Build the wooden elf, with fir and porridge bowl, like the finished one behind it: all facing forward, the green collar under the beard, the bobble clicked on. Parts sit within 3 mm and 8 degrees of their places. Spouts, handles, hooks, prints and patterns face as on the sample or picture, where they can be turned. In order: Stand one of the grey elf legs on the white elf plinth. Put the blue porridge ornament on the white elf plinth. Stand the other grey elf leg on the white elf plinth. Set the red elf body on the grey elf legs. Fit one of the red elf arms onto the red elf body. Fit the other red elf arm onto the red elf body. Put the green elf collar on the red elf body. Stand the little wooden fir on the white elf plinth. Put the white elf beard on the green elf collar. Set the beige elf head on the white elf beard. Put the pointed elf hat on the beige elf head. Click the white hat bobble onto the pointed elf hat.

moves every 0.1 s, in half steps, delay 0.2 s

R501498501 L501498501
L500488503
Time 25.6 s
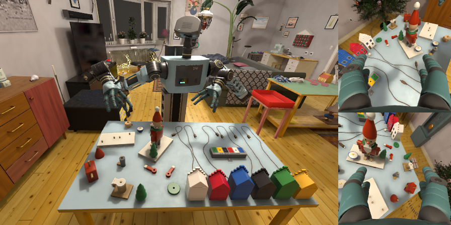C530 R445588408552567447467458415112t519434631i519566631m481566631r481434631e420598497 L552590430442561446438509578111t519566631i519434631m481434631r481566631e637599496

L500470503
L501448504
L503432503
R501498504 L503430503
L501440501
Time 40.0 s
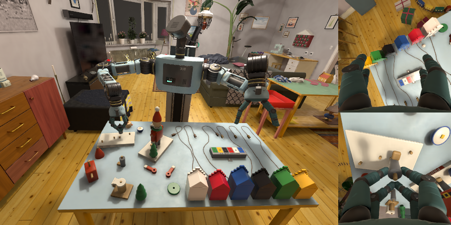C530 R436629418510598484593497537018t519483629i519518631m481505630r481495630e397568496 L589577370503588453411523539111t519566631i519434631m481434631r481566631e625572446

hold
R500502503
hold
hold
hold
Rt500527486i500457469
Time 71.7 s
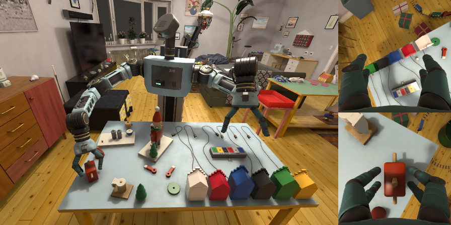C530 R421640359521591465415500448052t518467631i519534631m481535631r481462631e401583455 L570577354502588453411523540111t519566631i519434631m481434631r481566631e607572430

Rt500505500i500495500m500495500r500505500
Rt500505500i500495500m500495500r500505500
Rt500505500i500495500m500495500r500505500
Rt500505500i500495500m500495500r500505500
Rt500501500i500499500m500494500r500506500
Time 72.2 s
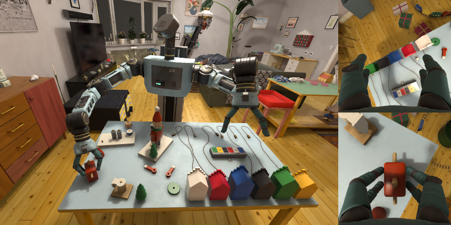C530 R421640359521591465415500448039t518473631i519528631m481529631r481468631e401583455 L570577354502588453411523540111t519566631i519434631m481434631r481566631e607572430

Rt500499500m500499500r500506500
Rr500506500
Rt500507498i500490498m500490497r500509498
R499498501t500520493i500471490m500470489r500528489
R499486501t500530487i500457478m500456477r500542477
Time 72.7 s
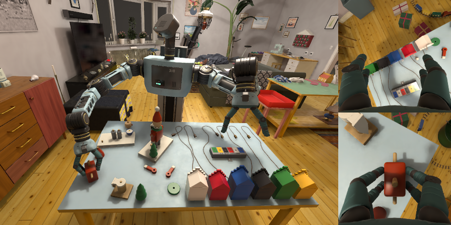C530 R421640359521591465415500448038t518474631i519528631m481527631r481474632e401583455 L570577354502588453411523540111t519566631i519434631m481434631r481566631e607572430

R500472503t500532485i500454473m500453472r500546472
R500460503
R500458503t500530486r500544473e494478497
R500470503
hold
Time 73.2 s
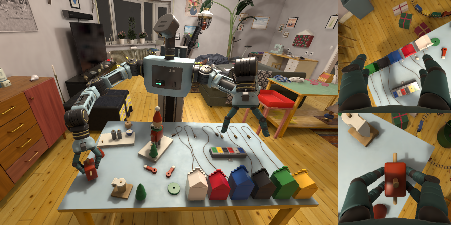C530 R421635359521591465415500448033t518476630i519526631m481525631r481476631e400581455 L570577354502588453411523540111t519566631i519434631m481434631r481566631e607572430

hold
hold
R504484510500498500500
R512472521500494500500
R524462543500482500500
R535462563500470500500
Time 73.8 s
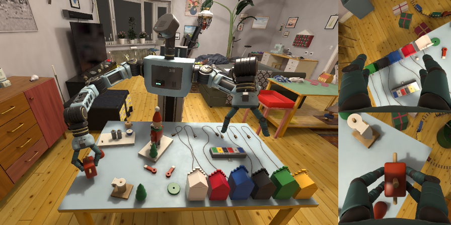C530 R421632360521591465415500447033t518476630i519526631m481525631r481476631e398579455 L570577354502588453411523540111t519566631i519434631m481434631r481566631e607572430

R541466574500460500500
R542472579500456500500
R542474576500452500500
R538476574501452499500
R531476573501452499500
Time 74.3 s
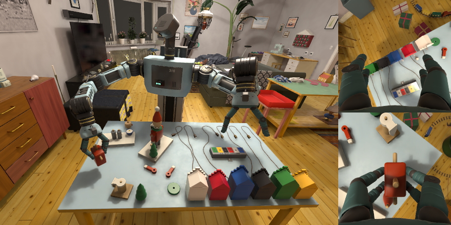C530 R429625373528591471430499429033t518476630i519526631m481525631r481476631e391579463 L570577354502588453411523540111t519566631i519434631m481434631r481566631e607572430

R525478573501452499500
R518478574500452500500
R514478575500452500500e478488532
R505478578500452500500e478486532
R500478578501452499500e479486533
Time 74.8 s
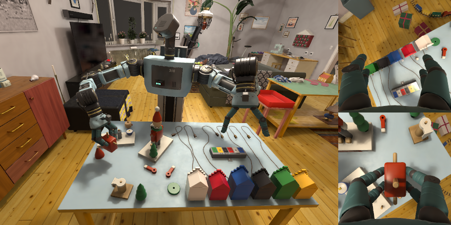C530 R435620390537591483461498408033t518476630i519526631m481525631r481476631e386577470 L570577354502588453411523540111t519566631i519434631m481434631r481566631e607572430

R493476579501452499500
R488476580501452499500
R484478585500452500500
R481480587500454500500
R480490586500460500500
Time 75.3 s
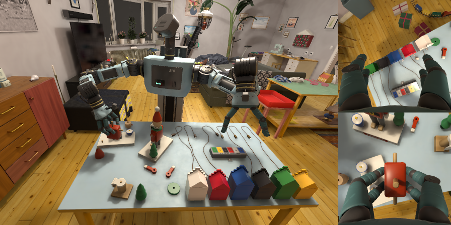C530 R434616405540591495491498400033t518476630i519526631m481525631r481476631e381574479 L570577354502588453411523540111t519566631i519434631m481434631r481566631e607572430

R483500577501466499500
R489514555
R495524530
R498520513
hold
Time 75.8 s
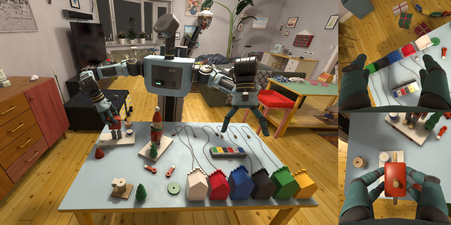C530 R431616420540591504515498401033t518476630i519526631m481525631r481476631e378573488 L570577354502588453411523540111t519566631i519434631m481434631r481566631e607572430

Rt500530487i500454472m500453471
hold
hold
R499502501
R499506501
R499512501
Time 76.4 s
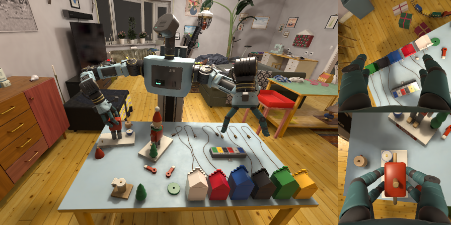C530 R430618421541591505516498401033t518476630i519526631m481525631r481476631e378573489 L570577354502588453411524540111t519566631i519434631m481434631r481566631e607572430

R499514501499498501500
R501518501
R501520501
R501524501
R501524501
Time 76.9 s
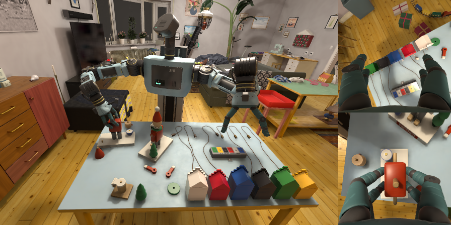C530 R430621421540591505517498401033t518476630i519526631m481525631r481476631e378574489 L570577354502588453411523540111t519566631i519434631m481434631r481566631e607572430

R501520501
R501512501
R501506501
R500502503
R500500503
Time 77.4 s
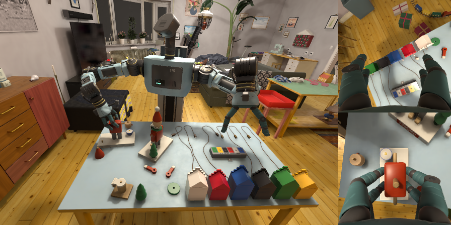C530 R430623421540591505517498401033t519476630i519526631m481525631r481476631e378574489 L571577354502588453411523540111t519566631i519434631m481434631r481566631e607572430

hold
hold
L486506505503494500500t500494500i500506500m500506500r500494500
L469518508507488499500t500488500i500512500m500512500r500488500e478500480
L442536511516476496500t500488500i500512500m500512500r500488500e463492467
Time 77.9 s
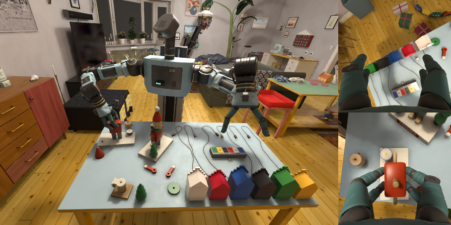C530 R430623421540591505517498401033t518476630i519526631m481525631r481476631e378574489 L569577354503589454411523538109t519562631i519437631m481437631r481563631e606572430

L419552514523464495500t500489500i500511500m500511500r500489500e449478455
L405560516530452496500t500489500i500511500m500511500r500489500e432470446
L399564516535446499500t500489500i500511500m500511500r500489500e418468443
L399564516538442502500t500489500i500511500m500511500r500489500e409466446
L403562515538440505500t500496500i500510500m500510500r500490500e408466453
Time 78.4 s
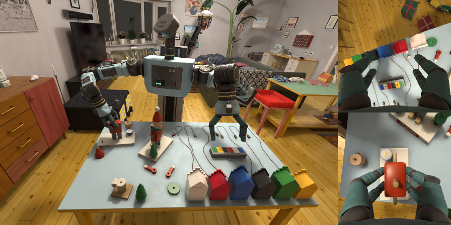C530 R430623421540591505517498401033t518476630i519526631m481525631r481476631e378574489 L554588357515595472404520518076t519545631i519453631m481453631r481547631e595568421

L408560516537440506500t500496500i500504500m500504500r500496500e410468461
L412558515535440511500t500497500i500504500m500504500r500496500e414472468
Re500500500 L415558515534440515500t500493499i500509499m500509499r500491499e420476477
Re500500497 L416556514532440519500t500498500i500502500m500502500r500498500e424490481
L416556514532440522500t500493499i500511498m500511498r500489498e428512488
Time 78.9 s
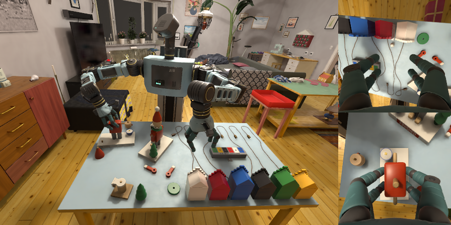C530 R430623421540591505517498401033t518476630i519526631m481525631r481476631e378574489 L534601360514599507403516479057t519537631i519463631m481463631r481537631e577562413

L416558514529440525500t500502500i500498500m500498500r500502500e437530491
L415560515526440527500e453540498
L413562516525440529500e466544502
L412564518522440532500
L409568521519440534500
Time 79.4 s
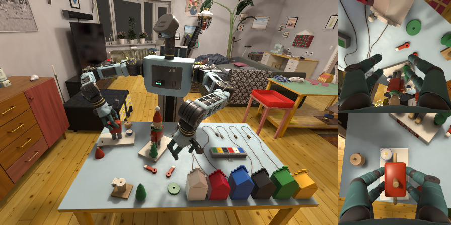C530 R430623421540591505517498401033t518476630i519526631m481525631r481476631e378574489 L513615364486594530422508438056t519537631i519464631m481464631r481536631e564567411

L406572520516442534500
L410574519513446534500
L423572518508456528500
L442568517504468521500
L463556513501482513500
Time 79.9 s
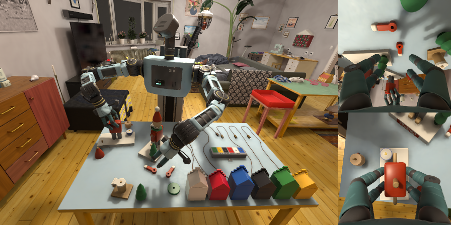C530 R430623421540591505517498401033t518476630i519526631m481525631r481476631e378574489 L494629367456585529448502415057t519537631i519464631m481464631r481536631e565579413

L480542508
L493524504
L500512503
Rt500529488i500454471r500544474 L501502501499500501500
hold
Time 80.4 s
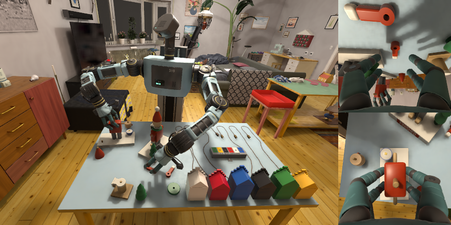C530 R430623421540591505517498401033t518476630i519526631m481525631r481476631e378574489 L489638369449582526455501411057t519537631i519464631m481464631r481536631e564585414

hold
hold
hold
L504500502
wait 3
L497518506t500495500i500505500m500505500r500495500
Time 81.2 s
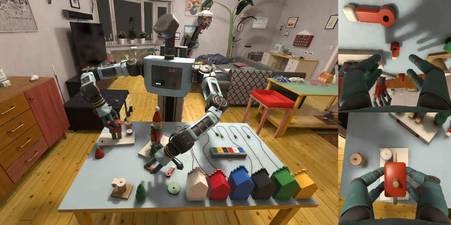C530 R430623421540591505517498401033t518476630i519526631m481525631r481476631e378574489 L489638368449582526455500411057t519537631i519464631m481464631r481536631e565585415

L491536505
L490546507t500495500i500505500m500505500r500495500
L491540505t500495500i500505500m500505500r500495500
L494526506t500495500i500505500m500505500r500495500
Lt500495500i500505500m500505500r500495500
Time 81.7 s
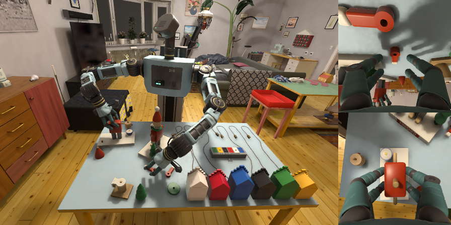C530 R430623421540591505517498401033t518476630i519526631m481525631r481476631e378574489 L488645369449582526455500411044t519530631i519470631m481470631r481530631e562587415

Lt500495500i500505500m500505500r500495500
Lt500495500i500505500m500505500r500495500
Lt500495500i500505500m500505500r500495500
Lt500495500i500505500m500505500r500495500
Lt500495500i500505500m500505500r500495500
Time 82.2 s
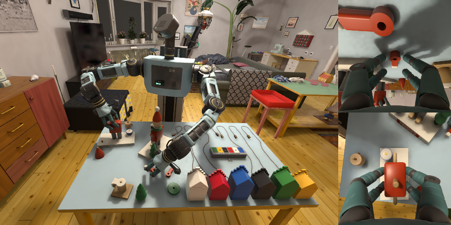C530 R430623421540591505517498401033t518476630i519526631m481525631r481476631e378574489 L487646369449582526455500411031t519523631i519476631m481476631r481524631e561588415

Lt500495500i500505500m500505500r500495500
Lt500495500i500505500m500505500r500495500
Lt500495500i500505500m500505500r500495500
Lt500501500i500500499m500505500r500495500
Lm500505500r500495500
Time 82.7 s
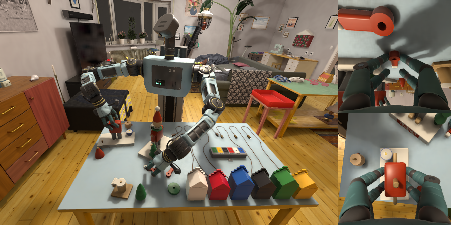C530 R430623421540591505517498401033t518476630i519526631m481525631r481476631e378574489 L487646369449582526455500411020t519517632i519481632m481484631r481516631e561588415

Li500500499m500505500r500495500
Lm500505500r500495500
Lm500505500r500495500
Lm500505500r500495500
Lm500505500r500495500
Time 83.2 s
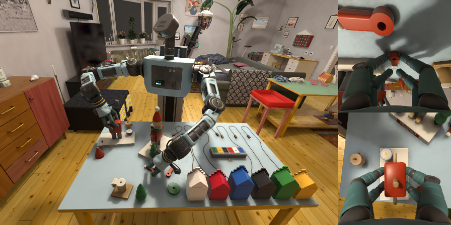C530 R430623421540591505517498401033t518476630i519526631m481525631r481476631e378574489 L487646369449582526455500411022t519519631i519480631m481490631r481510631e561588415

L501496501t500493498i500509497m500509496r500491496
L501486501t500481492i500527488m500525484r500475484
L501472501t500471485i500540475m500537470r500463470
L501462501t500470483i500543471m500539466r500461466
L503460503t500473484i500543470
